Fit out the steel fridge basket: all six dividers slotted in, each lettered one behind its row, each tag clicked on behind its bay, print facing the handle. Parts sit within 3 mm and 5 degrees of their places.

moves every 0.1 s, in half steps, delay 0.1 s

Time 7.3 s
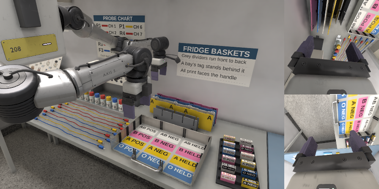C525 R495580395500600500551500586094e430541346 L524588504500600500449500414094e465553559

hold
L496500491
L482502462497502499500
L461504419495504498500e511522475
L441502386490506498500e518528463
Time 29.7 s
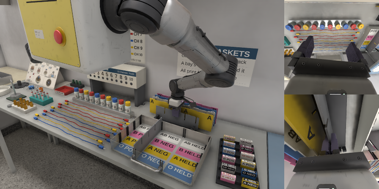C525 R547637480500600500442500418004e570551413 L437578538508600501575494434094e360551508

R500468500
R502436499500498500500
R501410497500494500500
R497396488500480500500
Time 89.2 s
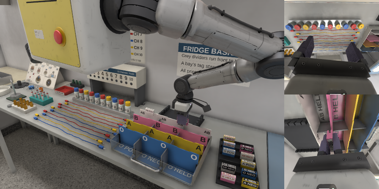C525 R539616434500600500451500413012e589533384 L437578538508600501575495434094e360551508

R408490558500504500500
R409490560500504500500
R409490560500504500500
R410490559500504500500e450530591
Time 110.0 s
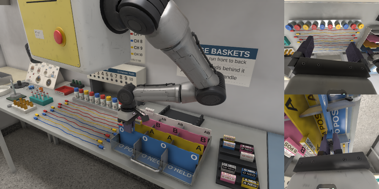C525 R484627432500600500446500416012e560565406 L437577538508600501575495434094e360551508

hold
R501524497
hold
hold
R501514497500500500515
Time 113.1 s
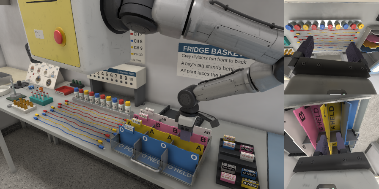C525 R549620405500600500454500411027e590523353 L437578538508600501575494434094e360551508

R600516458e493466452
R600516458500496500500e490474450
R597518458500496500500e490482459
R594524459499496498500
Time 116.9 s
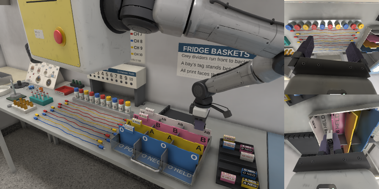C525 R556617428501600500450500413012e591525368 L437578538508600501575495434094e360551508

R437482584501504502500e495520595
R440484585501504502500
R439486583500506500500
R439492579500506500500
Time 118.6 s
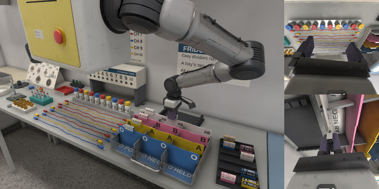C525 R537626454500600500446500416012e583539399 L437578538508600501575495434094e360551508

R500524500
R500524500e494508507
R499524498
hold
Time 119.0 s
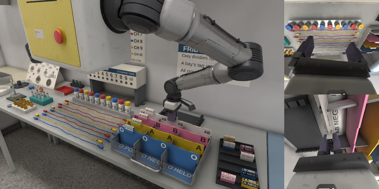C525 R537628454500600500446500416012e582540400 L438578538508600501575494434094e360551508

hold
R501514497500500500515
R501504497
R499502498
hold
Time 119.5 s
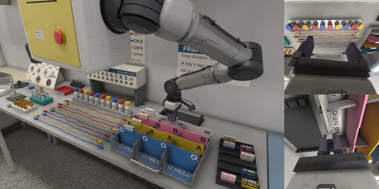C525 R537628453500600499446499416022e582540400 L437578538508600501575495434094e360551508

hold
hold
hold
R502486499
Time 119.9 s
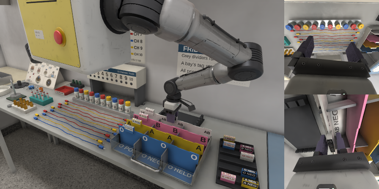C525 R537628454500600500446500416027e582540400 L437577538508600501575495434094e360551508

R502468499
R510442498
R523426492500498500500
R551438477500496500500
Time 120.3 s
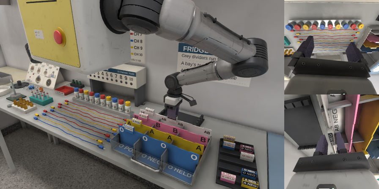C525 R539617453500600500446500416027e586534397 L437577538508600501575494434094e360551508

R575466463500494500500e530452440
R592496456500494500500e524460432
R598512455500496500500e517472431
R599520452500496500500e512478435
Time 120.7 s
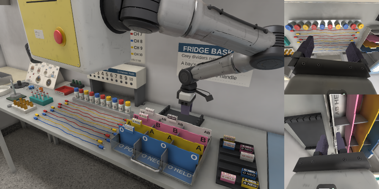C525 R557614444500600500449500414027e591525383 L437577538508600501575494434094e360551508

R599522452500494500500
R598520455
R598518455500496500500
R600520454500496500500
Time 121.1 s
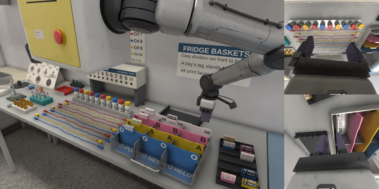C525 R578618435499600500452500412027e592522371 L437578538508600501575494434094e360551508

R600520454499496498500
R598520455499494498500
R597520453500494500500e499492478
R597522453500494500500e499498489
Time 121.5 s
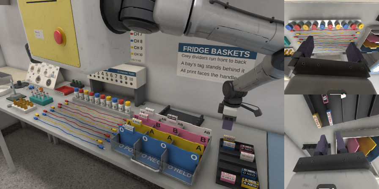C525 R602623424499600500456500410027e592521365 L437578538508600501575494434094e360551508

R594526457e497506495
R573546467500496500500
R545562479
R518560492
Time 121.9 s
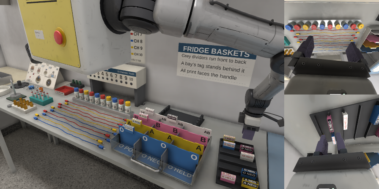C525 R615632418499600500458499409027e591526367 L437578538508600501575494434094e360551508

R505542497
R500522500
hold
hold
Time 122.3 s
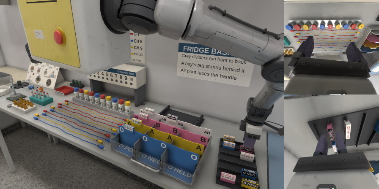C525 R616637417499600500458500409027e590530370 L437578538508600501575495434094e360551508

hold
R501516502
R501534502
R498546501
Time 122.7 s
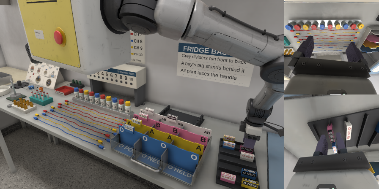C525 R616641417500600500458500409027e589533371 L437578538508600501575495434094e360551508

R498546501500500500473
R500532500
R500516500
hold
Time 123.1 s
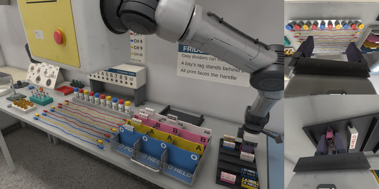C525 R615648417499600500458500409014e587538375 L437578538508600501575495434094e360551508

hold
R500500500
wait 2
R500484500
R498466501e512466488
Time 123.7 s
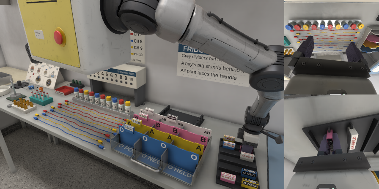C525 R616648417499600500459500409012e587537374 L437578538508600501575495434094e360551508

R492436502
R479414507500502500500
R455412512500504500500
R430426519500504500500
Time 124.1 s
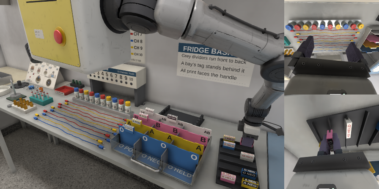C525 R613633418500600500458500409012e591525367 L437578538508600501575494434094e360551508

R406448526500504500500
R394466529501506502500e505482496
R388478529499506503500
R389480531498504501500
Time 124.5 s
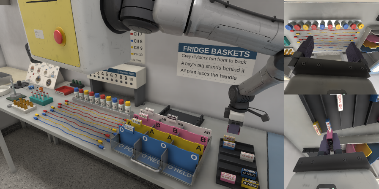C525 R590622424500600500454500411012e592520364 L437578538508600501575494434094e360551508

R389482531500504500500
R390482529501504502500
R390482529501504502500
R391480530500504500500e497518546
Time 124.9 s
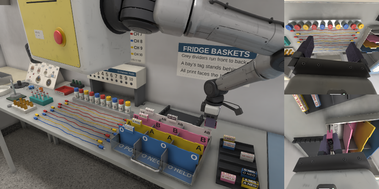C525 R569619430500600500452500412012e592524369 L437578538508600501575495434094e360551508

R389480531500504500500e495522555
R391482530500506500500e491528561
R390484529
R394486529501504502500
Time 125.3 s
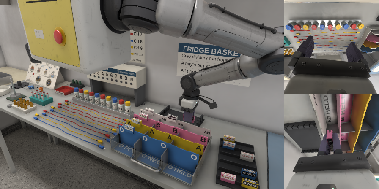C525 R543614437501600500448500414012e590529382 L437578538508600501575495434094e360551508

R411506526501504502500
R433530518498504501500
R464544508
R488544503500502500500
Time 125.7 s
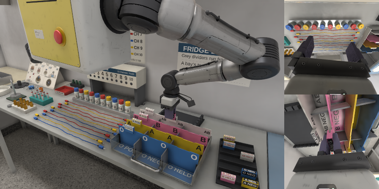C525 R529617440500600500446500416012e585538392 L437578538508600501575495434094e360551508

R500530500
R500514500
R500504500
hold
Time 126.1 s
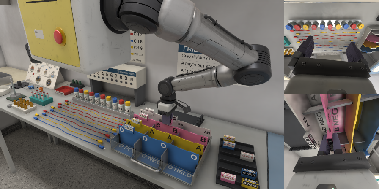C525 R528623441500600500445500416012e584541392 L437578538508600501575495434094e360551508

hold
R502508499
R500518500
R500524500
R500524500
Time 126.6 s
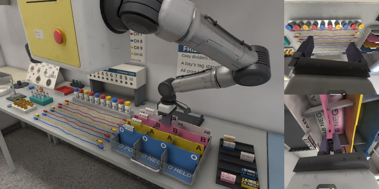C525 R528625440500600500446500416012e583542393 L437578538508600501575495434094e360551508

R500524500
R500524500
R501524497
R501524497e496506506
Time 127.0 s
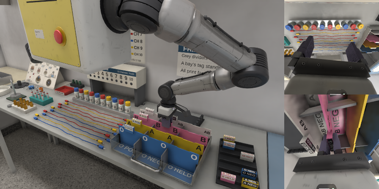C525 R528627441499600500446500416012e582543393 L438578538508600501575494434094e360551508

hold
hold
R501514497499500498515
R501504497
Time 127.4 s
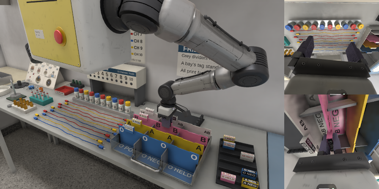C525 R528627441500600500446500416012e583542393 L438578538508600501575494434094e360551508

R501502497
hold
hold
hold
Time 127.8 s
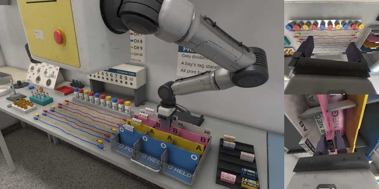C525 R529628440500600499446500416027e583543393 L437577538508600501575495434094e360551508

hold
R500486500
R500468500
R505444496
R512432488
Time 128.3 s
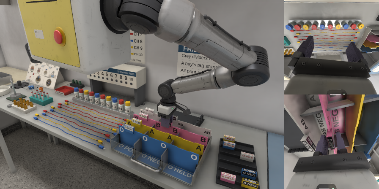C525 R529623440500600499446500416027e584539392 L437578538508600501575495434094e360551508

R533446467500496500500
R553474447500494500500
R567498430
R572512423500496500500e516460407
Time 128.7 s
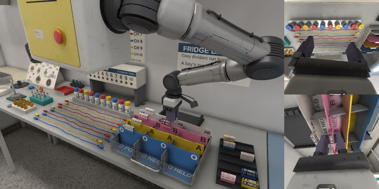C525 R537614432500600500448500415027e590531378 L437578538508600501575494434094e360551508

R573516420500496500500
R574516422500496500500
R576516421500496500500
R576516421500494500500
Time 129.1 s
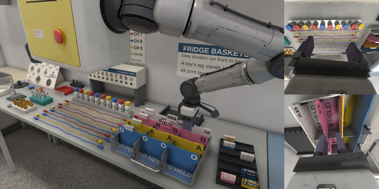C525 R552617416500600500450500413027e591523358 L437578538508600501575494434094e360551508

R576516421
R576516421500496500500
R574516422500496500500
R574514422500496500500
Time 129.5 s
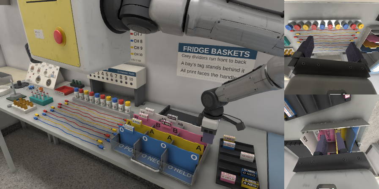C525 R570621397500600500454500411027e588516342 L437578538508600501575494434094e360551508

R576514421500496500500
R574516422500496500500
R574518422499494498500
R570524426499494498500
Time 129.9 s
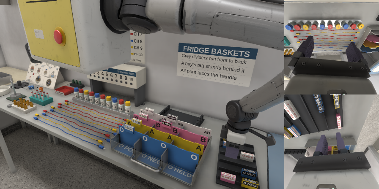C525 R585624383500600500456500410027e584512333 L437578538508600501575494434094e360551508

R554542444
R534558464500498500500
R516556486
R505540496
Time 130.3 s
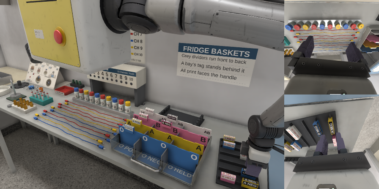C525 R595635372500600500459500409027e585516336 L437578538508600501575495434094e360551508

R500520500
hold
hold
R500500500
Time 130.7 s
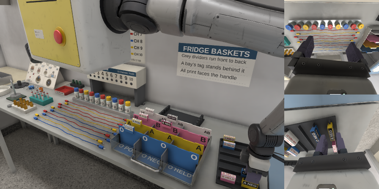C525 R595637372500600500459500409027e585517337 L437578538508600501575495434094e360551508

R500504500
R500518500
R500532500
R501542502
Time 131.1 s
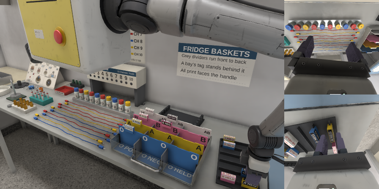C525 R595642372500600500459500409027e586520340 L437578538508600501575495434094e360551508

R500544500500500500473
R500532500
R500518500
hold
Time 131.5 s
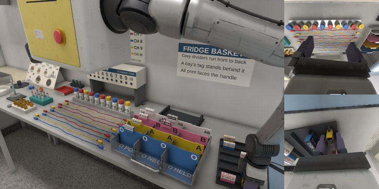C525 R595648372500600500459500409023e586525344 L437578538508600501575495434094e360551508

hold
hold
hold
hold
R500486500
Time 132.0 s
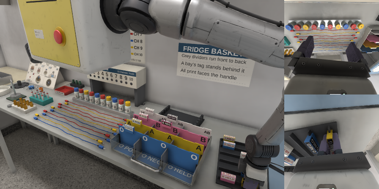C525 R595648372500600500459500409012e586525344 L437578538508600501575495434094e360551508

R500468500
R495442503
R487420510500502500500
R469416523
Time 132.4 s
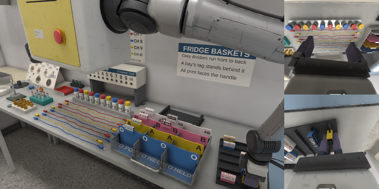C525 R594639372500600500458500409012e585517337 L437578538508600501575494434094e360551508

R450424539500502500500
R430444554500504500500
R420464561501506502500
R414478566501506502500e514510531
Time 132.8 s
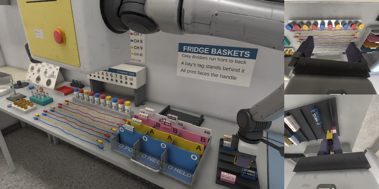C525 R583625381501600500456500410012e584513333 L437578538508600501575494434094e360551508

R411482565e517518541
R414482566500504500500
R413484564500506500500
R416484565
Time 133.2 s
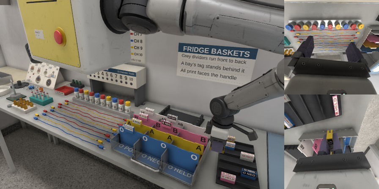C525 R564621395500600500453500412012e587518342 L437578538508600501575495434094e360551508

R416482565500504500500
R415482563498504501500
R415484563501504502500
R413484564501504502500e502546590
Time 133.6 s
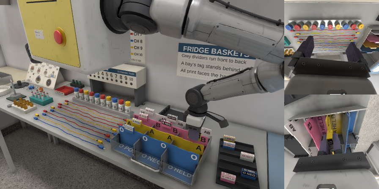C525 R546617408501600500450500413012e589528357 L437578538508600501575495434094e360551508

R413484564500504500500
R416484565500504500500
R419490559500504500500
R436514547501504502500
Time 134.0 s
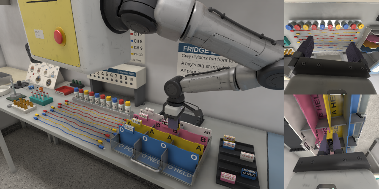C525 R528613422500600500447500415012e587538377 L437578538508600501575495434094e360551508

R456538533
R479546516500502500500
R494538505
R500524500
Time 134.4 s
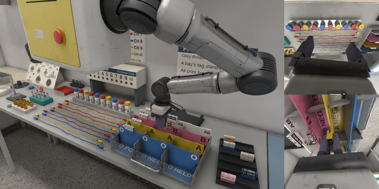C525 R520621428500600500446500416012e582546383 L437578538508600501575495434094e360551508

R502512499
hold
hold
R500500500
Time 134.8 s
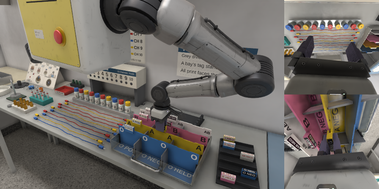C525 R520623428500600500446500416012e582547383 L437578538508600501575495434094e360551508

hold
R500502500
R500508500
R499516498e498502505
R499522498
R502524499
